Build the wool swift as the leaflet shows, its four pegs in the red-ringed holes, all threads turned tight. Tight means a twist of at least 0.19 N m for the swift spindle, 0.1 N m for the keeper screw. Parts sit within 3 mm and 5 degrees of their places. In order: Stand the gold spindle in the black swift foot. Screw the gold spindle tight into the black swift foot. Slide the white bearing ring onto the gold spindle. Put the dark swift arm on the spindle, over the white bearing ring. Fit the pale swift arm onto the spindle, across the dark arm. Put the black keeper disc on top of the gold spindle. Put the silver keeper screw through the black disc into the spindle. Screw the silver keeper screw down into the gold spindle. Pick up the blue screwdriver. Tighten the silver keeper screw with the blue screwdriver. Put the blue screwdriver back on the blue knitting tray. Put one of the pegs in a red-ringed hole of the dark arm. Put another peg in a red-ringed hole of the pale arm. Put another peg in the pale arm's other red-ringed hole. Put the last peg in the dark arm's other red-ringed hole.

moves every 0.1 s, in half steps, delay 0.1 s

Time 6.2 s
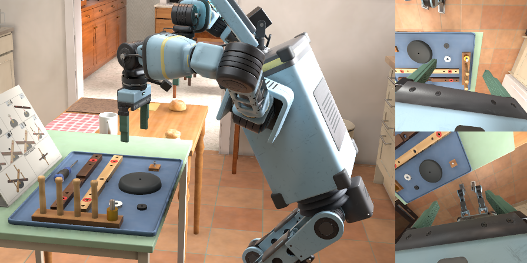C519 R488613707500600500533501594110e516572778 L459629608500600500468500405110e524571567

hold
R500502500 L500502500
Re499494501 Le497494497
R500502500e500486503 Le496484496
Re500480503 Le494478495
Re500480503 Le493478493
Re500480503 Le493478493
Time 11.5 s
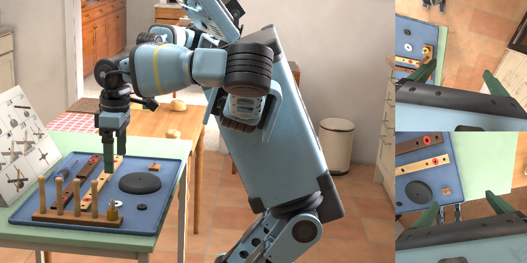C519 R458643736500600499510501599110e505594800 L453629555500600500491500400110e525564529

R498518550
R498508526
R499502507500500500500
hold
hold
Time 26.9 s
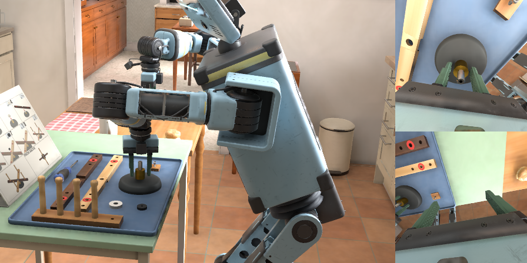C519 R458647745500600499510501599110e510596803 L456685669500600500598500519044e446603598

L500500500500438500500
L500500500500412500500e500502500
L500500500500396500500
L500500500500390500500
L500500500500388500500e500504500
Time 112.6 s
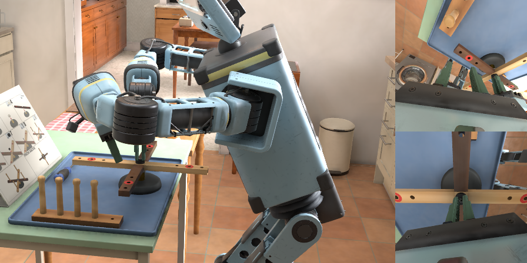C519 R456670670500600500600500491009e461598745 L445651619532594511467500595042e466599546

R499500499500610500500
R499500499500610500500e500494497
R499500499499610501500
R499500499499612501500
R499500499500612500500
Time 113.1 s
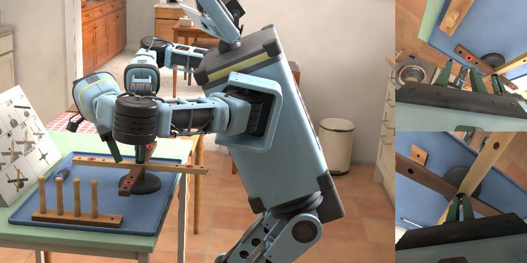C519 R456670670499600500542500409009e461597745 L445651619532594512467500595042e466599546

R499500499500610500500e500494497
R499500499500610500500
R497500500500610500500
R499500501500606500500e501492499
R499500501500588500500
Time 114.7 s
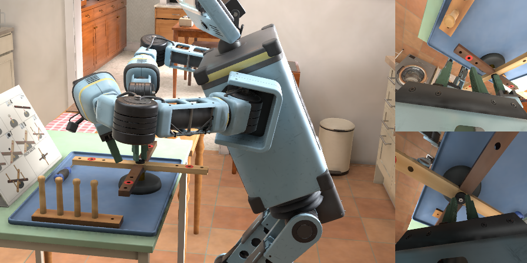C519 R456670670499600500422499437019e461596744 L445651619532594511467500595042e466599546

R500500500500424500500
R500502500500400500500e500498500
R500502500500392500500
R500500500500390500500
R500498500500390500500
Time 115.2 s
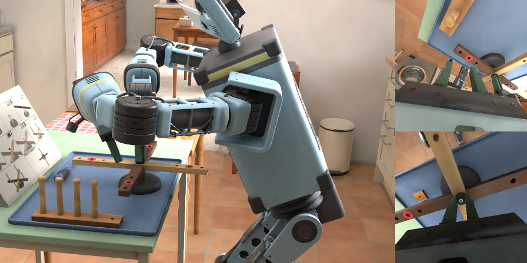C519 R456671670499600500497500400019e461597745 L445651619532594512467500595042e466599546

R499500501500390500500
R500500500500390500500e500500500
R500500500500390500500
R500498500500388500500
R500500500500388500500
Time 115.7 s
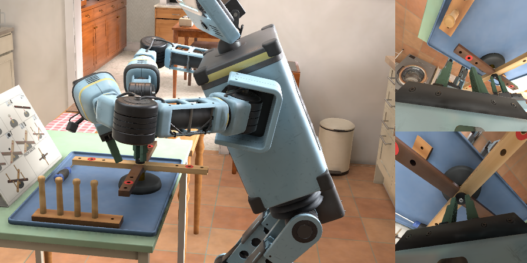C519 R456671670500600500579500438019e461597745 L445651619532594512467500595042e466599546

R500500500499390501500e500502500
R500500500500390500500
R500500500500390500500
R500500500500390500500e500502500
R500500500500390500500
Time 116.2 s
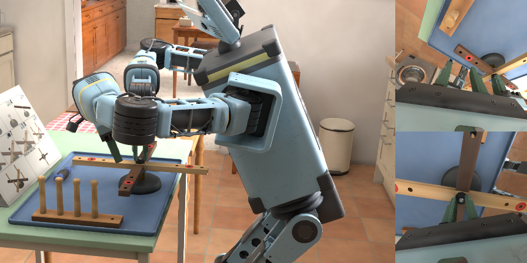C519 R456671670500600499588501547019e461599745 L445651619532594512467500595042e466599546

R500500500500390500500
R500500500500390500500e500502500
R500500500500390500500
R500500500501390501500
R500500500500390500500e500500500
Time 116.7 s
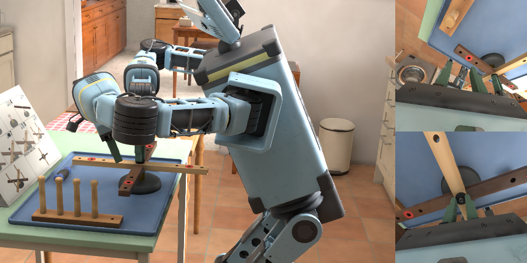C519 R456671670500600500504500600019e460600745 L445651619532594512467500595042e466599546

R500498500500390500500
R500500500500394500500
R500500500500412500500
R500500500500436500500
R500500500500466500500
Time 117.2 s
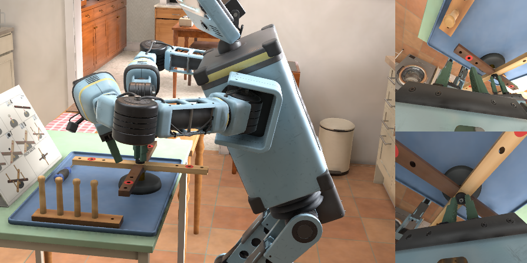C519 R456670670500600500422500563019e460601746 L445651619532594512467500595042e466599546

hold
hold
R500500500500500500480
hold
hold
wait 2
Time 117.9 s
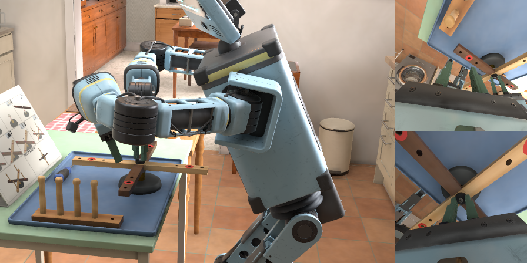C519 R456670670500600499417500555017e460601746 L445651619532594512467500595042e466599546

hold
R500500500500504500500
R500500500500524500500e500494497
R500500500500548500500
R500500500500576500500
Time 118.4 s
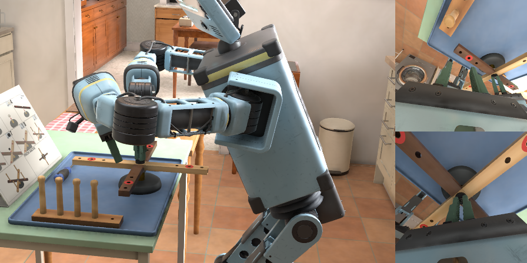C519 R456670670500600500421500562009e460600746 L445651619532594512467500595042e466599546

R500502500500598500500
R500502500500608500500e500496497
R500502500500610500500
R500502500500612500500
R500502500500612500500e500498500
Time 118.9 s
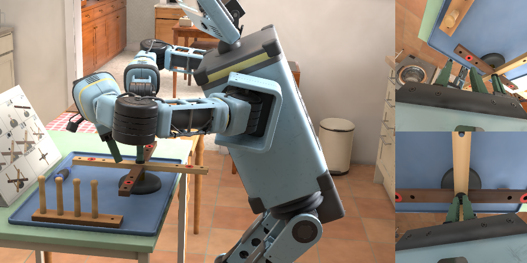C519 R456670670499600500498500600009e460599745 L445651619532594512467500595042e466599546

R500502500499610499500
R500502500499610499500
R500502500500610500500e500496497
R500502500500610500500
R500502500500610500500
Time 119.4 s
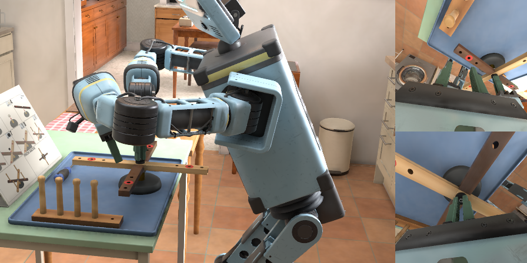C519 R456670670500600500591500542009e461599745 L445651619532594511467500595042e466599546

R500502500500610500500e501492499
R500502500500610500500
R500502500500612500500
R499502499500612500500
R499502499500610500500e500494497
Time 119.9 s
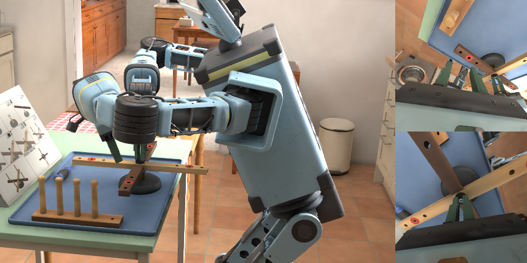C519 R456670670499600500582500442009e461598745 L445651619532594511467500595042e466598546

R499502499500610500500
R500502500500610500500
R500502500500610500500
R500502500500610500500e500492497
R500502500500610500500
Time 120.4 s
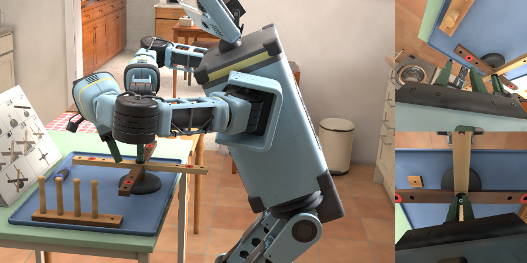C519 R456670670500600500491500400009e461596745 L445651619532594512467500595042e466598546

R500502500500606500500
R499502501500588500500
R499502501500564500500
R500502500500534500500
hold
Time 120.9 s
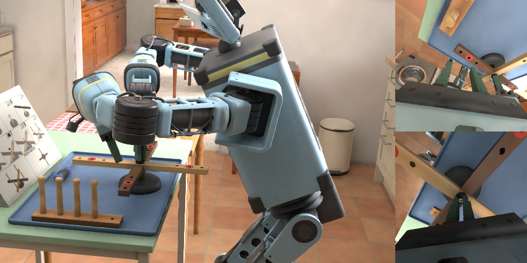C519 R456670670500600500425499434009e461596745 L445651619532594512467500595042e466599546

hold
R499502501500500500511
hold
R500502500
hold
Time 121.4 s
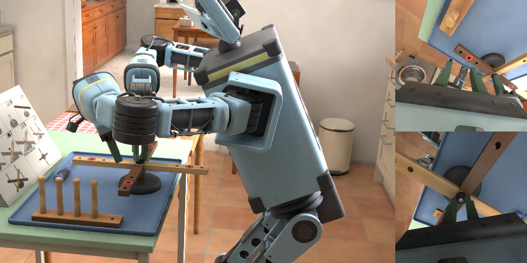C519 R456671670500600500421500438020e461596745 L445651619532594512467500595042e466599546

R501498499500494500500
R500498500500476500500
R500500500500456500500
R500502500500428500500e500498500
R500500500500406500500
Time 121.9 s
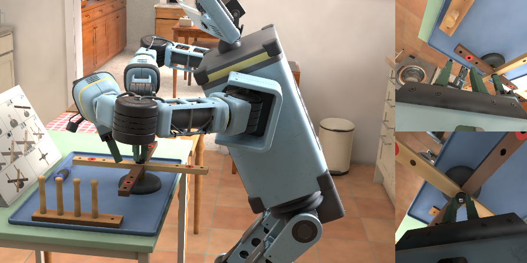C519 R456671670500600500439500421020e461596745 L445651619532594512467500595042e466599546

R500498500500398500500
R500500500500396500500
R499500501500396500500e500502500
R499500501499396501500
R500500500499396501500
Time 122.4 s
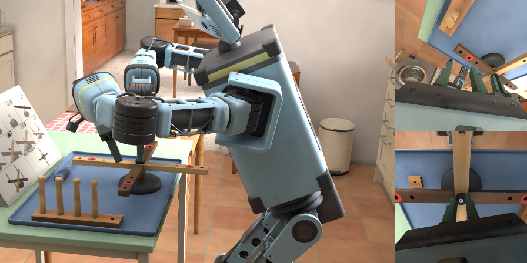C519 R456671670500600500521500402020e461597745 L445651619532594512467500595042e466599546

R501500499500394500500
R499498499501394501500e500498497
R500500500501396501500
R500500500500396500500
R500502500500396500500
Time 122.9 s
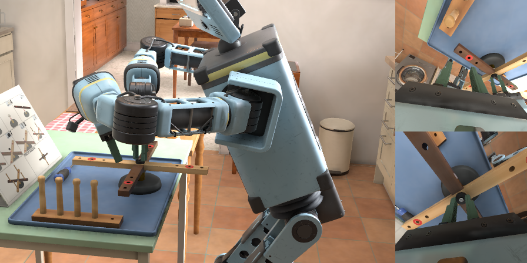C519 R456670670499600500593501464020e461598745 L445651619532594512467500595042e466598546

R500500500500396500500e500500500
R500500500500396500500
R500500500500396500500
R500500500500396500500
R500500500500396500500e500498500
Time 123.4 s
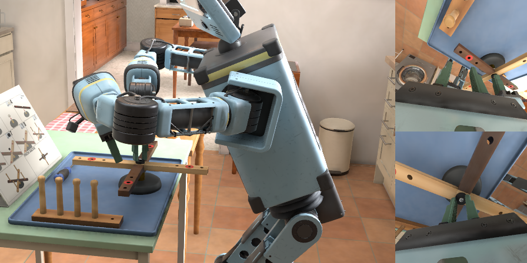C519 R456671670499600499575501566020e461599746 L445651619532594512467500595042e466598546

R500500500500396500500
R500500500501394501500
R500500500501394501500
R500498500500396500500
R500500500500400500500e500498500
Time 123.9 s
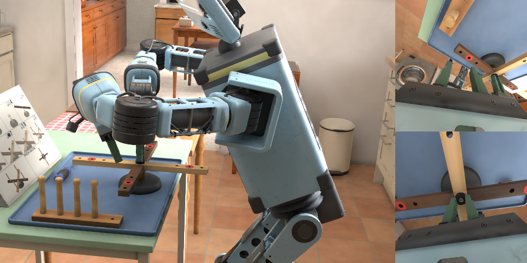C519 R456670670499600500485500599020e461600746 L445651619532594512467500595042e466598546

R500500500500418500500
R500500500500440500500
R500500500500468500500
R500500500
hold
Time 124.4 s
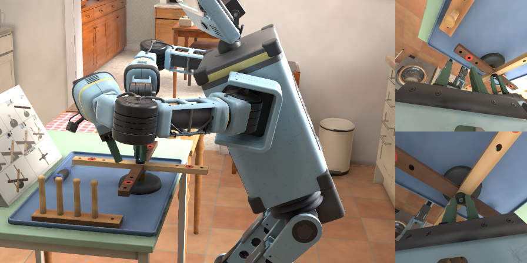C519 R456670670500600499435500576020e461600746 L445651619532594512467500595042e466599546

hold
R500500500500500500480
hold
hold
hold
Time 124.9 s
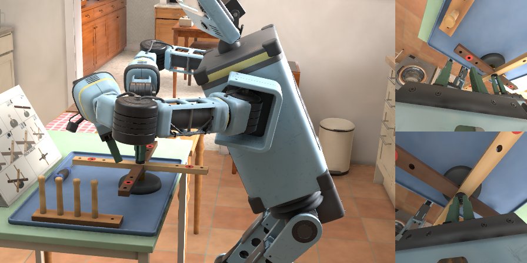C519 R456670670500600499434500575010e461600746 L445651619532594512467500595042e466599546

R500500500500512500500
R500500500500534500500
R500500500500562500500
R500500500500588500500e500494497
R500500500500604500500
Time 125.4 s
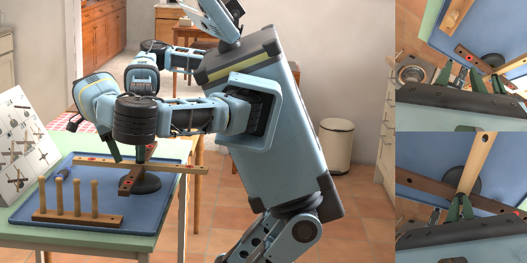C519 R456670670499600500464500593009e461600746 L445651619532594512467500595042e466599546

R500500500500608500500
R500500500500608500500
R500500500499610499500e501492499
R500500500499610499500
R500500500500608500500
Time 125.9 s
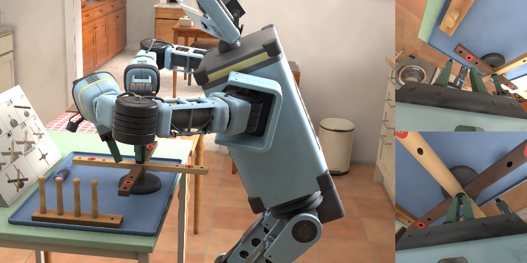C519 R456670670500600499569501572009e461598745 L445651619532594512467500595042e466598546

R500500500500608500500
R500500500500610500500
R500500500500610500500e500494497
R500500500500608500500
R500500500500608500500
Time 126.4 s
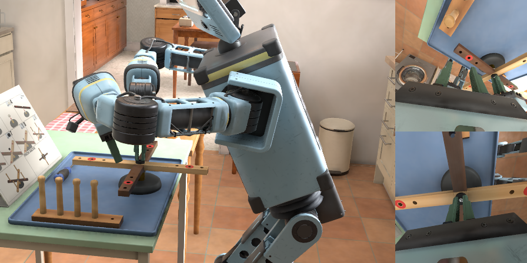C519 R456670670499600500598501478009e461598745 L445651619532594512467500595042e466599546

R500500500500610500500
R500500500500610500500e500496497
R500500500499608499500
R500500500499608499500e501490499
R500500500500610500500
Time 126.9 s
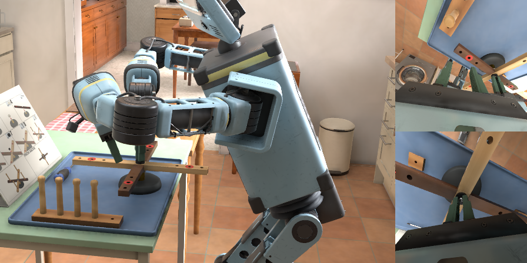C519 R456671670500600499531499405009e461597745 L445651619532594512467500595042e466599546

R500500500500610500500
R500500500500610500500
R500500500500608500500
R500500500500608500500e500494497
R500500500500596500500
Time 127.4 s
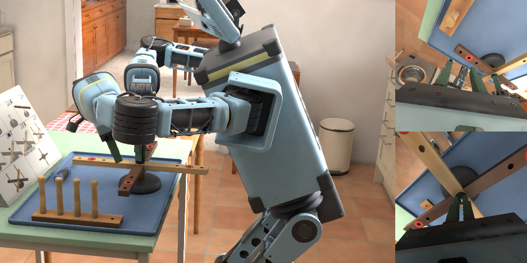C519 R456671670499600499442499418009e461596745 L445651619532594512467500595042e466598546

R500500500500576500500
R500500500500548500500
R500500500500520500500
hold
hold
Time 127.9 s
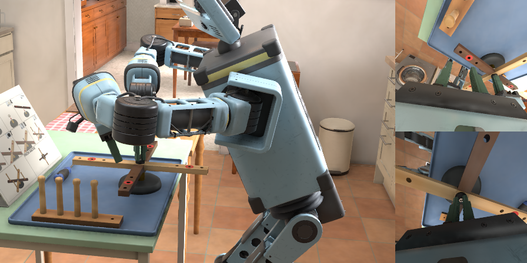C519 R456671670499600500411499455009e461596744 L445651619532594512467500595042e466599546

R500500500500500500514
hold
hold
hold
R499496501
R496478502500498500500
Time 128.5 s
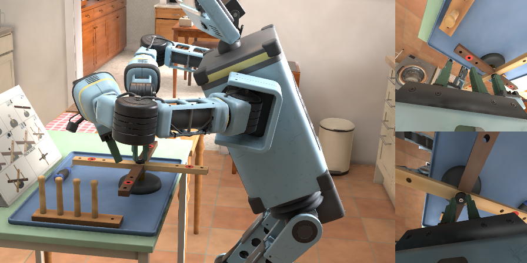C519 R456671670499600500411499455023e461596744 L445651619532594512467500595042e466599546

R489462503500490500500
R465460511504464501500
R443468518507436504512e504482504
R430484523507422507500e505488510
R426496524505418507500
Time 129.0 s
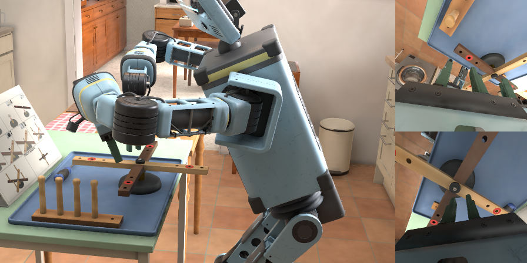C519 R449662672497600502426499433028e462592746 L445651619532594512467500595042e466599546

R425502523505416507500
R426500522503416508500
R426498522502416510500
R426500522500416511500
R426500519499416510500
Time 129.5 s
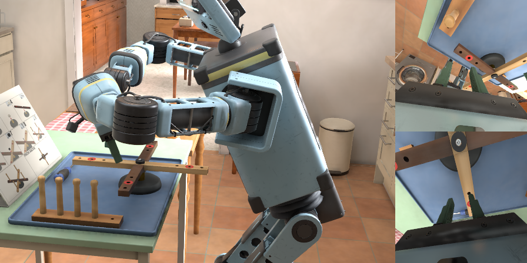C519 R427662680488599500503500400035e463595751 L445651619532594512467500595042e466598546

R427500517498416509500
R430500517495420509500e500516511
R433500517495422509500
R437504515496424507500
R440510515495426506500
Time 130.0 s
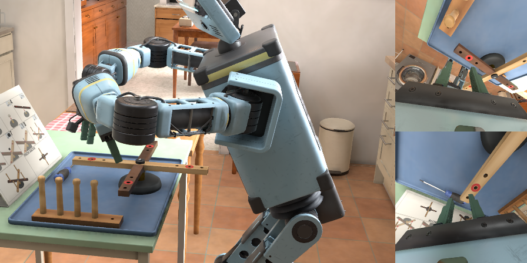C519 R407662685486598486571500430035e463601753 L445651619532594512467500595042e466599546

R444530514493430505500
R450554513493436505500
R464564510496454502500
R482556505499476501500
R494536500
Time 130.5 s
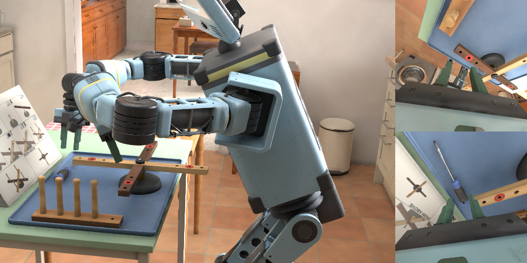C519 R395674689494597475597499476035e461613746 L445651619532594511467500595042e466599546

hold
R500502500
hold
hold
R493522499500488500500
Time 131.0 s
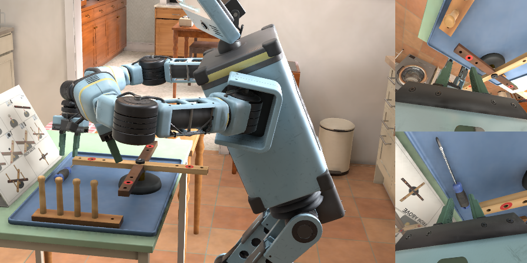C519 R394677689494597475597500478035e461614746 L445651619532594512467500595042e466599546

R486544498500478500500
R489558498500484500500
R496560499
R500548500
R500528500
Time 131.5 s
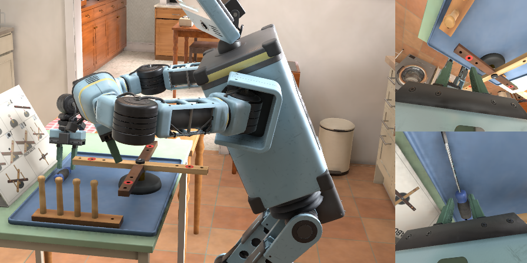C519 R393690689497597475599500488035e460621740 L445651619532594511467500595042e466599546

R500512500
hold
hold
R500500500500500500465
hold
hold
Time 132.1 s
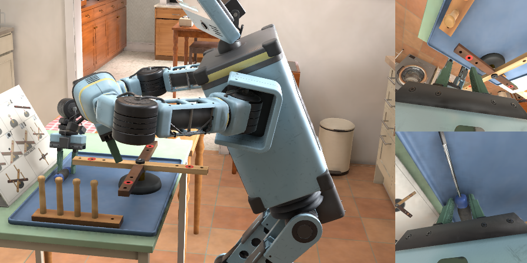C519 R392692689496597475599500488027e460623739 L445651619532594512467500595042e466599546

hold
hold
hold
R500476500
R500452500
R503430497497500500500
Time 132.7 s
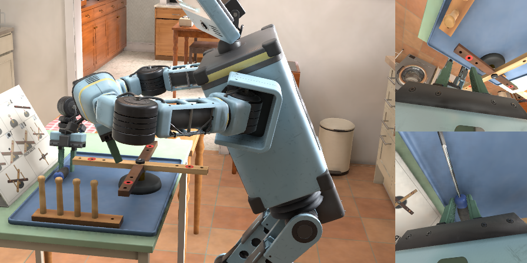C519 R392689689496597475599501488026e460622740 L445651619532594512467500595042e466599546

R511420494494498500500
R524418489489492500500
R539424484482486499500
R557428476473480500500e517482562
R574430470466474499500e523492567
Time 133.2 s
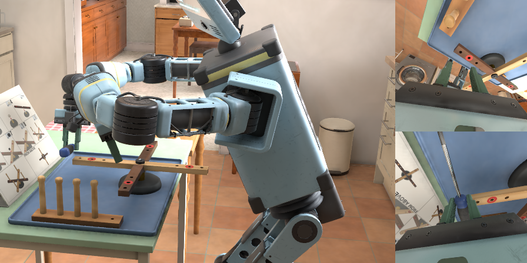C519 R401666684499592461600501498026e463612753 L445651619532594512467500595042e466599546

R589438468457470496500
R596448469453466492500
R597452475453464489500
R595456476453462486500
R591460481453462484500
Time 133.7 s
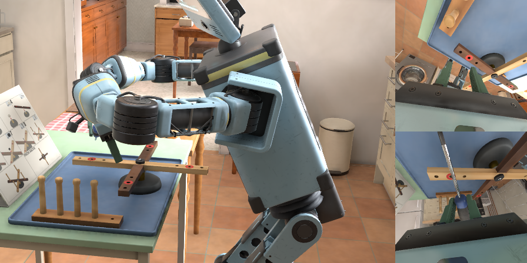C519 R426651676521568430596500529026e470620768 L445651619532594512467500595042e466599546

R586462486454462479500
R577464490454462476500
R570468491455462472500
R563472493459464471500
R556474492462464468500e498544463
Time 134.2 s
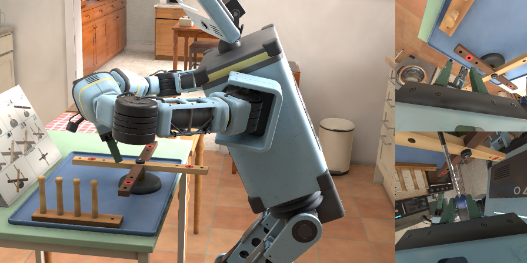C519 R447642673558527423580500560026e473635765 L445651619532594512467500595042e466599546

R549480491465464468500e494542454
R541484488469466469500e495542446
R531490490475472471500e495536449
R521492492482478475500
R515498492489484482500 L500500500
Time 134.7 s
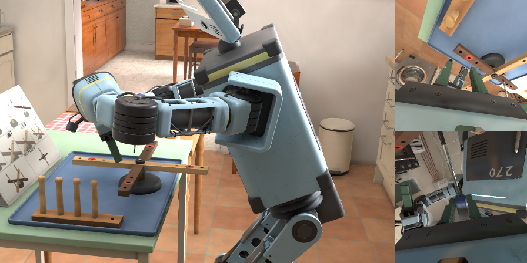C519 R457638671580489441559500580026e472645753 L445651619532594511467500595042e466598546

R510498493492488488500
R505498494494492492500
R503500497497496494500
R501500499
hold
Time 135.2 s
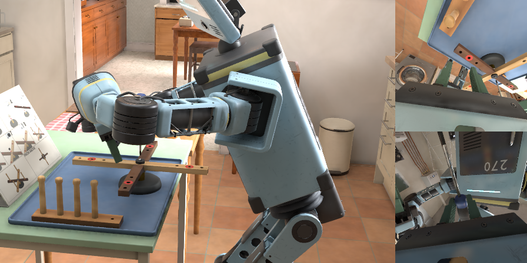C519 R458638670583480447554500584026e472647748 L445651619532594512467500595042e466598546

R500500500500500500500
R500500500
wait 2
R500508500
R500516500
R500518500
R500514500
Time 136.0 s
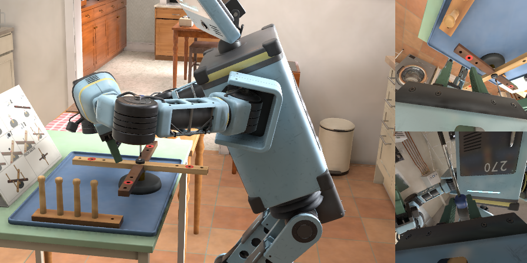C519 R458640670583480447554500584026e472648748 L445651619532594512467500595042e466598546

R500510500
R500510500
R501510501
hold
hold
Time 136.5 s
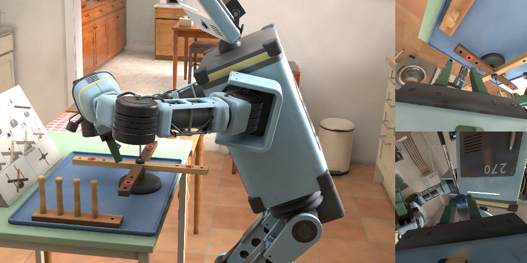C519 R458641670583480447554501584026e472649747 L445651619532594512467500595042e466598546

hold
R500508500503510500500
R500508500503522500500
R500508500503534500500
R499508499503542500500
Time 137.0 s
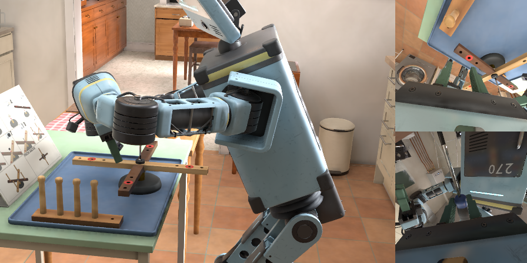C519 R458641669574479436566501575026e477651754 L445651619532594512467500595042e466599546

R499508499503546500500
R499508499503548500500e551512571
R496508499503548500500
R496506499501548499500
R497506500501548499500
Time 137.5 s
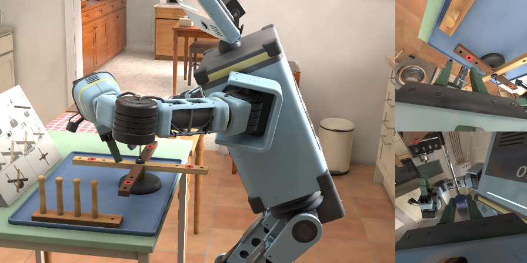C519 R458642669543479412590501544026e488655769 L445651619532594512467500595042e466599546

R497506500503548497500
R497506500503548497500
R497506500501548499500
R497504500501548499500
R496504502503546497500
